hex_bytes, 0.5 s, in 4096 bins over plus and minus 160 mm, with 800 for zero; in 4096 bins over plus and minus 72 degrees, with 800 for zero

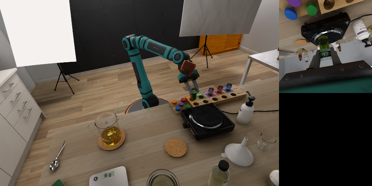R 254 536 702, 19 61 -77, 98 -4 21, 31. Base. Camera 1603, -7 59 81, 99 12 0

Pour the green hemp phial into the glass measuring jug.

66B2507F27F37E78D8FFF800800800
